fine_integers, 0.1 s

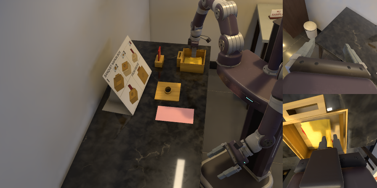R -27 -584 58, 0 -2 -100, -66 -75 2, 24. L 483 240 174, 80 -25 -55, -26 -96 6, 94. Base. Camera 1051 730 1226, -33 -66 -67, -87 49 -5
-2735,-58360,5834,29196,-11075,91,2382,48289,23995,17378,26090,-3028,13843,9400,0,0,0

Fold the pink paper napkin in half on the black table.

-1989,-57447,9950,29236,-11016,89,2382,48297,24049,17360,26080,-3010,13815,9400,4,10,1
